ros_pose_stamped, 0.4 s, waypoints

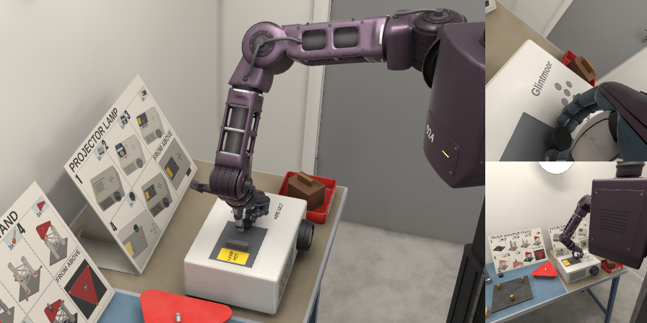R 377 -282 926, 0 0 -100, -64 -77 0, 28, tips 13 19 104, 20 60 105, 6 60 105, -9 34 56, -18 33 50. Base. Camera 641 911 1926, -17 -81 -57, -98 19 2
pose: {position: {x: 0.3768, y: -0.2821, z: 0.9259}, orientation: {x: -0.940, y: 0.341, z: 0.003, w: 0.001}}
gripper: {position: 0.0282}
thumb: {thumb_x: 0.0129, thumb_y: 0.0191, thumb_z: 0.1041}
index: {index_x: 0.0199, index_y: 0.0599, index_z: 0.1051}
middle: {middle_x: 0.0055, middle_y: 0.0598, middle_z: 0.1048}
ring: {ring_x: -0.0088, ring_y: 0.0338, ring_z: 0.0557}
little: {little_x: -0.0183, little_y: 0.0326, little_z: 0.0495}
base: {forward: 0.0000, left: 0.0000, turn_left: 0.000}

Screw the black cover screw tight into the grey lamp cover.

pose: {position: {x: 0.3765, y: -0.2821, z: 0.9250}, orientation: {x: -0.928, y: 0.372, z: 0.000, w: 0.001}}
gripper: {position: 0.0062}
thumb: {thumb_x: 0.0129, thumb_y: 0.0283, thumb_z: 0.1022}
index: {index_x: 0.0199, index_y: 0.0540, index_z: 0.1042}
middle: {middle_x: 0.0055, middle_y: 0.0538, middle_z: 0.1038}
ring: {ring_x: -0.0088, ring_y: 0.0342, ring_z: 0.0554}
little: {little_x: -0.0181, little_y: 0.0326, little_z: 0.0496}
